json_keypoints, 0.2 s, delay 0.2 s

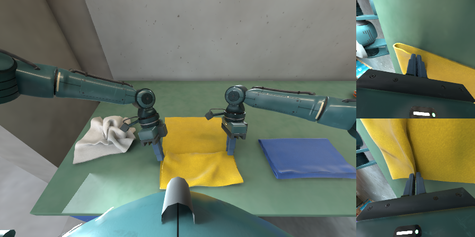R 391 -194 832, -47 0 -88, 88 -1 -47, 5. L 361 61 845, -47 -23 -85, 88 -17 -44, 2. Base. Head 0 45. Camera 110 0 1285, 71 0 -71, 0 -100 0
{"right": {"points": [447.0, -193.6, 937.8, 379.5, -193.4, 837.8, 401.9, -193.6, 825.9]}, "left": {"points": [417.7, 88.7, 947.0, 371.3, 59.6, 839.6, 351.6, 63.3, 849.4]}, "base": [0.0, 0.0, 0.000], "head": [-0.001, 0.787]}

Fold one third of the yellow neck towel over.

{"right": {"points": [447.2, -193.6, 938.1, 379.0, -193.4, 838.4, 402.7, -193.6, 825.8]}, "left": {"points": [436.1, 88.9, 942.5, 388.6, 60.1, 835.7, 371.0, 62.8, 844.7]}, "head": [-0.001, 0.786]}
